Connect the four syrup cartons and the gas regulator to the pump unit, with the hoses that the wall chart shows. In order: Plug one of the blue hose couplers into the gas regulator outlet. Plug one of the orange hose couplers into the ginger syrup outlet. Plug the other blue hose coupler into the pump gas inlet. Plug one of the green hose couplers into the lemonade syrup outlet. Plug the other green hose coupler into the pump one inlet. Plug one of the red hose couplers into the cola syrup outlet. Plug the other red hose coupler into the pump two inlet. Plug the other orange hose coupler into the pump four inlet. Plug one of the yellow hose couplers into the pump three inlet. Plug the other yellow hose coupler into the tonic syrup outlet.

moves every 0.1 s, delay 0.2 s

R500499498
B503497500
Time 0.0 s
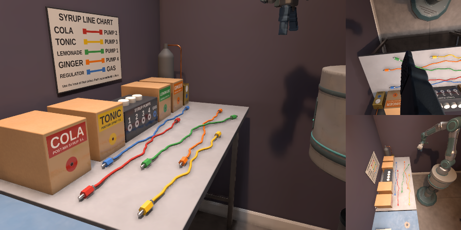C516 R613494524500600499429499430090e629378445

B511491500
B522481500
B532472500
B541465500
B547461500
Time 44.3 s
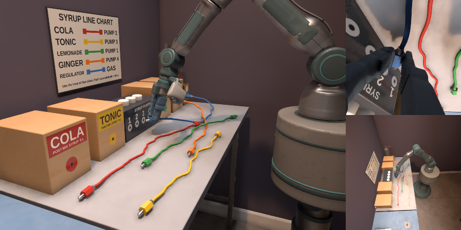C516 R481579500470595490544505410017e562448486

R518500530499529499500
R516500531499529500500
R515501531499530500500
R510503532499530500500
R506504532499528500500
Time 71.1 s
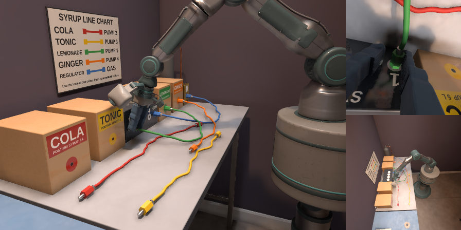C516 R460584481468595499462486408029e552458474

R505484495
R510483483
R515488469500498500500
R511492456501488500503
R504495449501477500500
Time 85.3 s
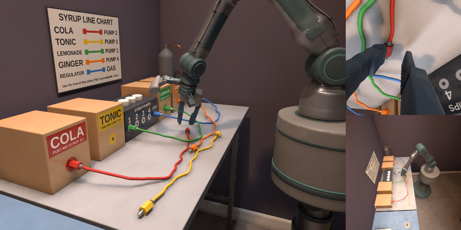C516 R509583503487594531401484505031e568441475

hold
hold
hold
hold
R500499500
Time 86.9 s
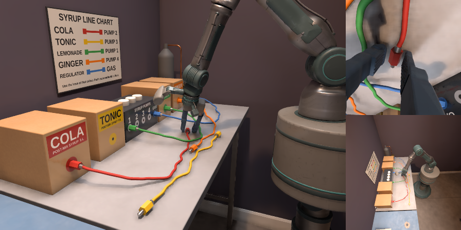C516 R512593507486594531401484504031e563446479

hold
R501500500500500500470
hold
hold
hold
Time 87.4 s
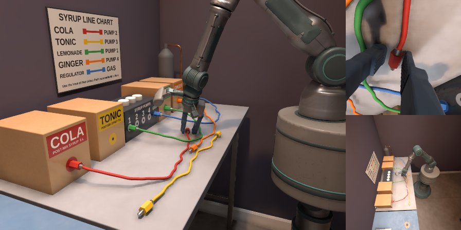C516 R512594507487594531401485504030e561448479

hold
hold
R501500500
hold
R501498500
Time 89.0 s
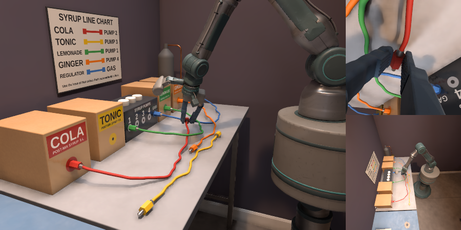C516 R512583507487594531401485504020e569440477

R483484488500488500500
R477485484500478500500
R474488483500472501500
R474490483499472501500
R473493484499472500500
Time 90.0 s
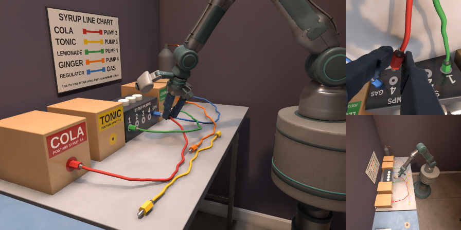C516 R492575495472594519417486446020e569440474

R474510492500471500500
R476513495500472500500
R481513498500482501500
R488511501
R496506501
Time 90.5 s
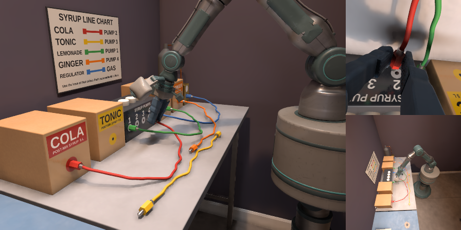C516 R477580490466594502457486411020e562447478

R500501501500499500500
hold
hold
hold
R500498500
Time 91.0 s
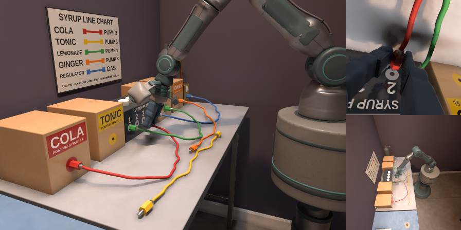C516 R473583490465594499464486408020e558451479

R499498500
R498498501500501499500
R497499502
R496499502
R497499502
R497498502
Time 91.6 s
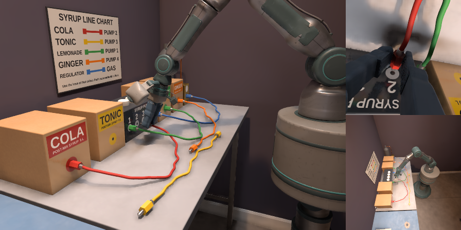C516 R472583490466594499463486408020e558452479

R497498502
R496498502
R496498502
R496498502
R497498502
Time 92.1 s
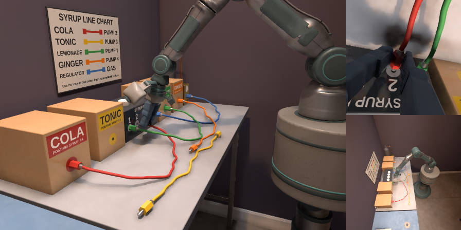C516 R469583492466594499463486408020e556453480

R496498502
R496498503
R495498503500500500500
R495498503
R495498503
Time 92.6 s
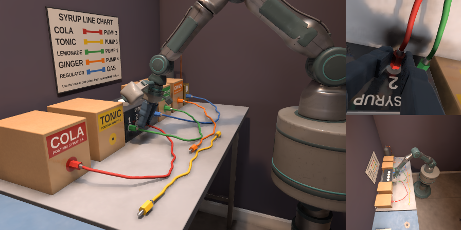C516 R467583492467594499463486408020e555454480

R494498504
R493498504
R493497504
R495497503
R496497503
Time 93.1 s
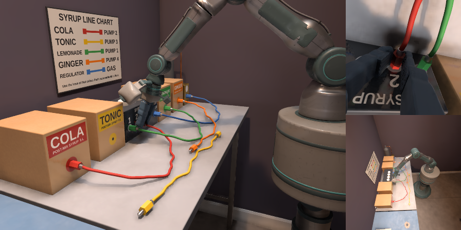C516 R465583493468595499462486408019e554456481

hold
hold
R499498501500500501500
R501498500500500500515
R502498500500500500508
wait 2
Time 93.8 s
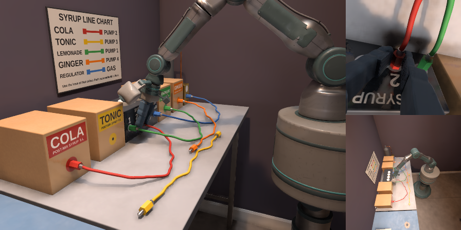C516 R465584493468595498462486409020e554456481

R502497500
R503491498
R506484496
R515483492
R523488488500498500503
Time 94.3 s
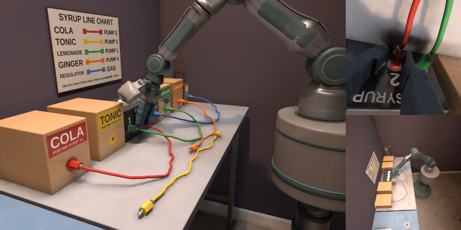C516 R465583493468595498462486409028e555455481

R530493484500489500500
R533495482500477500500
R535496481500471500500
R534497480500470500500
R534498478500470500500
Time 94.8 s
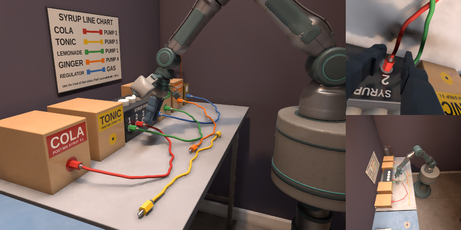C516 R476578487468595494477486404031e562447478

R534500478499469499500
R535500478499469499500
R535501478499469499500
R535501478499470500500
R535502478499470500500
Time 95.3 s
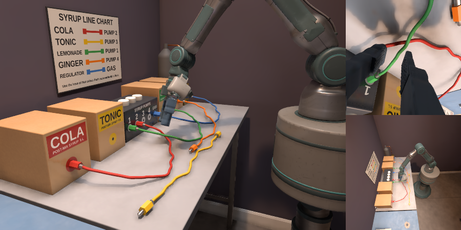C516 R491577477474594480524486404031e568441478

R535504479499470499500
R534505479499469499500
R534506479500469499500
R533508480500472499500
R525510485500482499500
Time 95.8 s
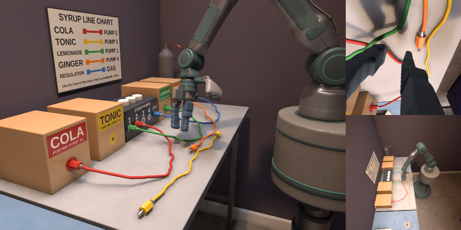C516 R510579465490594468574485434031e570439477

R517510491
R508506496
hold
hold
R502499500
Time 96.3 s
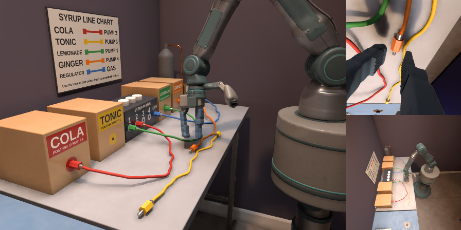C516 R521584459500594466588485456031e569440474

hold
R498501496
R492504488499502500500
R487506482499503501500
R485507480499504501500
R489509485
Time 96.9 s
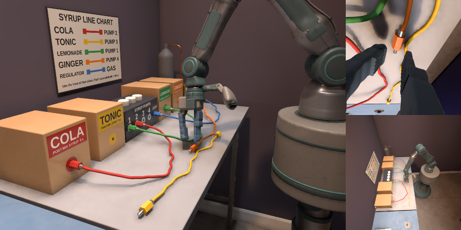C516 R519585455500594466588484455031e567441473

R495514493
R499515499
R501514500
R504508499
R508503496
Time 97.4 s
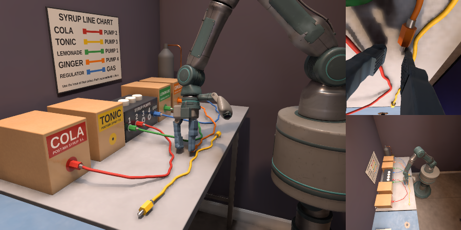C516 R514592451498594465586484452031e561447470

R512498500
R514498511
R514498521
R515499524
R512499519
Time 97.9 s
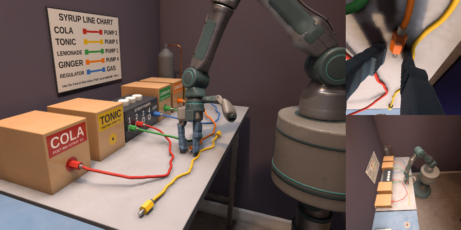C516 R519594453498594465586484452031e561447471

hold
R502499502
hold
hold
hold
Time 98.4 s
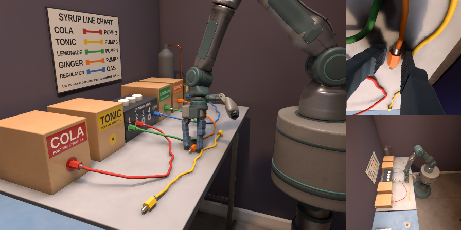C516 R522594459498594465586484452031e562446476

R501500500501501500500
R501502501
R501503501
R500503501
R502499500
hold
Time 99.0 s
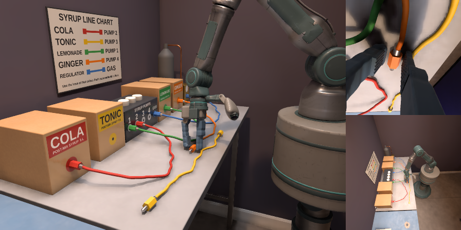C516 R522594459497594466586485451030e562446476

hold
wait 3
R501499500500500500469
hold
hold
hold
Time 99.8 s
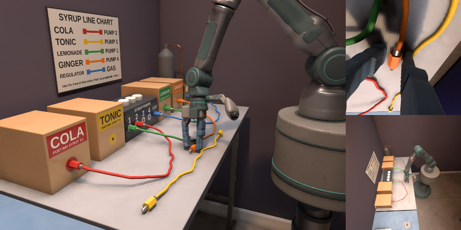C516 R522594459497594466586485451031e562446476

hold
hold
R502497500
R502494500
R501489500
R501484500
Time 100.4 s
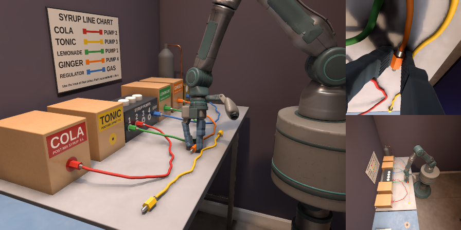C516 R522594459498594466586485451019e562446476

R501478500
R502473499
R502476500
hold
R501497500
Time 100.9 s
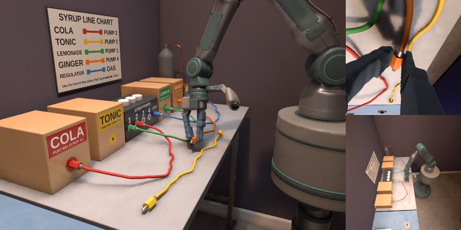C516 R522584459497594466586485451019e568441475

hold
hold
R498493507
R493488515501502500500
R487485526503511498500
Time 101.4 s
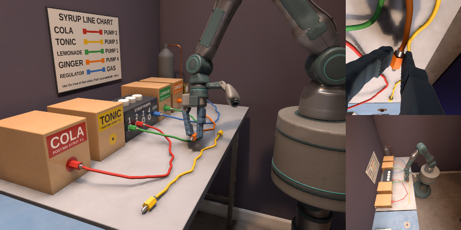C516 R522583459498594466586484451019e570439474

R483487532506521497500
R481490537507527497500
R480492537508529498500
R479493538507529499500
R479493537507529500500
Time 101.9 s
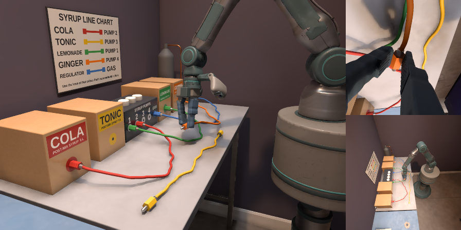C516 R514577474493596474567486427019e573438478

R479495537507529502500
R479497537506529502500
R478499537505529503500
R477500537505529504500
R476502535504529505500
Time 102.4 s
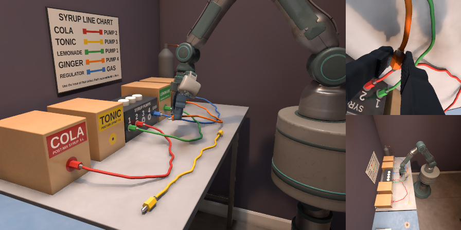C516 R502576493483598491522495403019e573438482

R475504534504529506500
R475509532503529507500
R475512529503527507500
R480514521502517505500
R486512512501507503500
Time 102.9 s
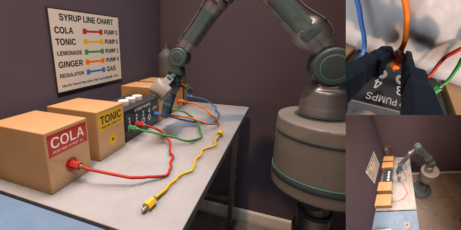C516 R489579510475596507472500404019e567444486

R494507505
hold
R501499500
hold
hold
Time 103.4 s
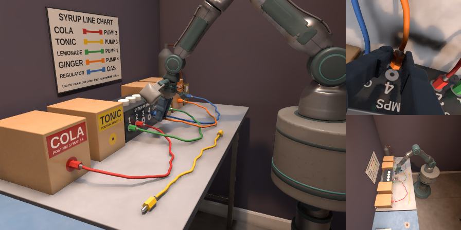C516 R484583515472595512462500408019e562449488

R500498500
R499498501
R498499502
R497499502
R497499502
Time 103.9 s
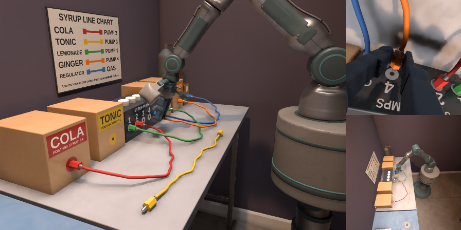C516 R483583515472595511462500408019e562450488

R497499502
R497499502
R496498502
R496498502
R496498502
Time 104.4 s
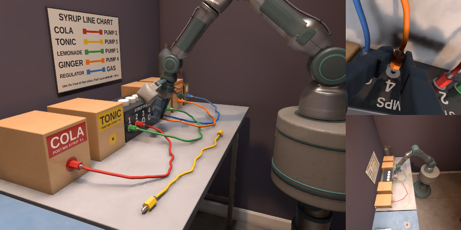C516 R481584516472595511462500408019e560451489

R496499502
R497498502
R497498502
R495499502
R494499503
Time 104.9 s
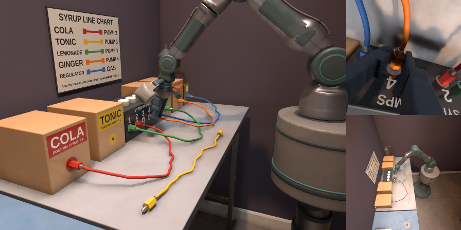C516 R478584517473596511462500408019e559453489

R494499503501500501500
R494499503
R493498503
R492498504
hold
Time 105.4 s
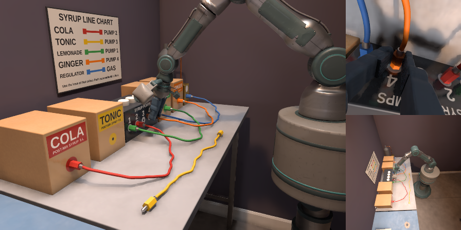C516 R477584518473595512462501408019e558454489

R495498503
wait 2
R498498501500500501500
R501499500500500500515
R501499500500500500508
hold
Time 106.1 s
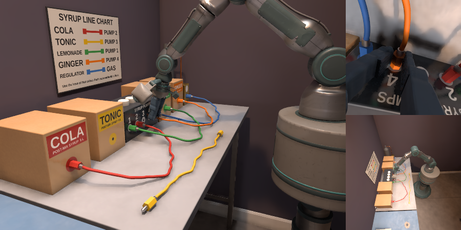C516 R476584518473596512462501408019e558455490

hold
R503496499
R504490497
R506484495
R515484492
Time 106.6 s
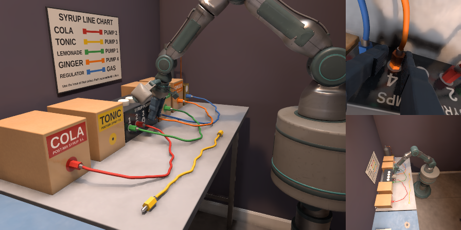C516 R476584518473596512462501408027e558454490

R526488490500502500503
R535492490500513500500
R540494489500525500500
R541496489500531500500
R542497489500533500500
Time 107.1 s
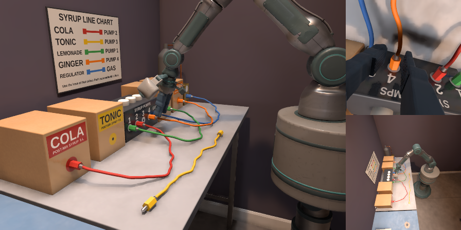C516 R485578515474596514456501410030e565446486

R543498491500533500500
R543499490500533500500
R543500490500533500500
R543501490500533500500
R544502490500533500500
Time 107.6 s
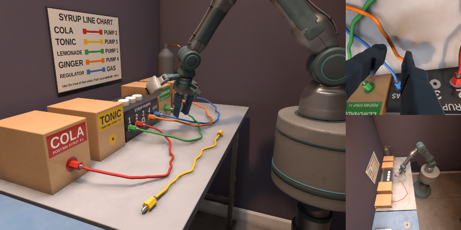C516 R504577510483595525418500443030e572439480

R544502491501533500500
R544503490501533499500
R543504490500533499500
R542506490500533500500
R541508491500531500500
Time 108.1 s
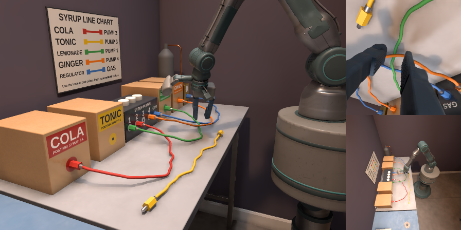C516 R527579505501595531400500503030e576435476

R533510492500519499500
R522510495500508499500
R511506498
hold
hold
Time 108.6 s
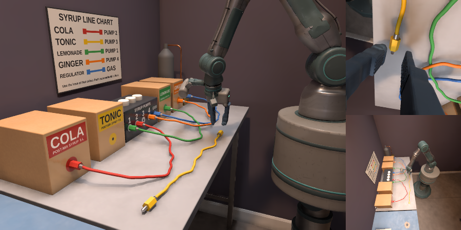C516 R544583501513595528410500543030e576435475

hold
R503508499500498500500
R505517499499497500500
R504521499
R502518500
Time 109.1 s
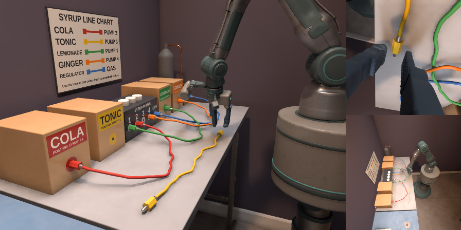C516 R546586500513595528409500542030e575436475

R501514500
R502510500
R502506500
R501503500
hold
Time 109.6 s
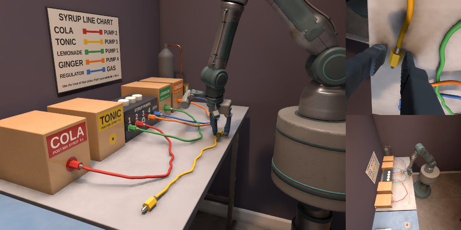C516 R546594500513595528409501541030e568442477

R501500500500500501470
hold
hold
hold
hold
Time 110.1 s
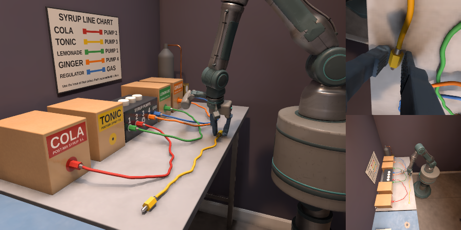C516 R546594500512595528409500541024e567442477

hold
R501499500
R501491500
R501481500
R502471500
R502469500
R502478500
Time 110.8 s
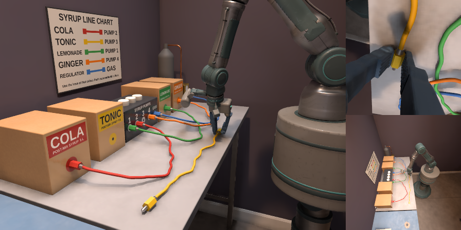C516 R546591500512595528409500541018e570440477

hold
hold
hold
hold
R494493500
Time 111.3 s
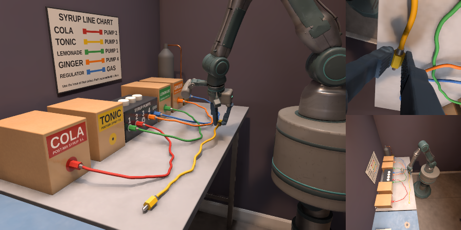C516 R546583500512595528409500541018e577435475

R484488500500498500500
R472485499497487500500
R464487499494476501500
R459489500493469502500
R458491500493468502500
